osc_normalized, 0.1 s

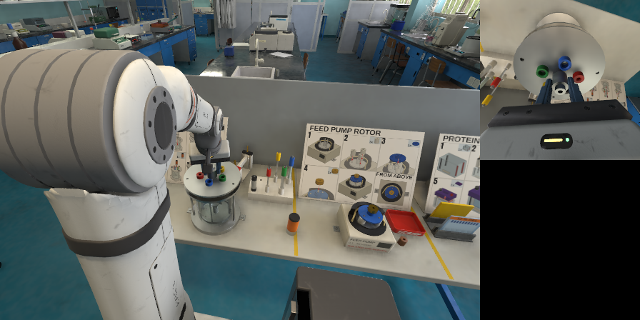R 123 -461 1000, 10 -30 -95, 95 32 0, 30. Base. Head -80 37. Camera -61 64 1458, 14 -78 -60, -98 -17 0

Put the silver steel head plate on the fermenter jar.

[-0.002, 0.000, -0.017, 0.000, 0.000, 0.000, 0.63, 0.000, 0.000, 0.000, 0.000, 0.000]
